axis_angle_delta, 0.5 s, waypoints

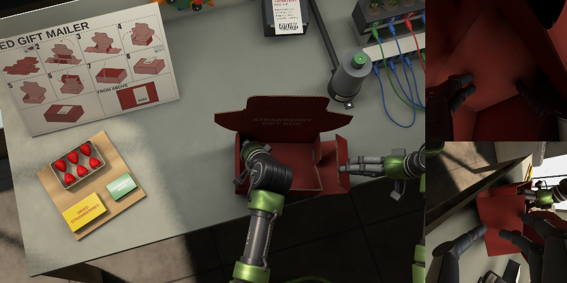R 454 -214 869, 32 79 -53, 15 51 85, 38, tips 0 -24 143, 12 50 147, -12 11 141. L 542 -17 821, 10 -29 -95, 90 43 -4, 71, tips 0 43 145, 12 -46 146, -12 -42 147. Base. Camera 231 211 2168, 29 -8 -95, -27 -96 0

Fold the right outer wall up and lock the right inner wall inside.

right position: -0.1 -0.5 -0.1; rotation: 0.96 -0.30 0.01 22.9; gripper: 2.2; thumb: 0.0 1.9 -0.6; index: 0.0 -2.9 -0.3; middle: 0.0 0.0 0.0
left position: -0.3 0.1 -1.3; rotation: -0.27 0.93 0.24 1.4; gripper: 7.0; thumb: 0.0 0.0 0.1; index: 0.0 0.2 0.1; middle: 0.0 0.0 0.0
base: 0.0 0.0 0.0
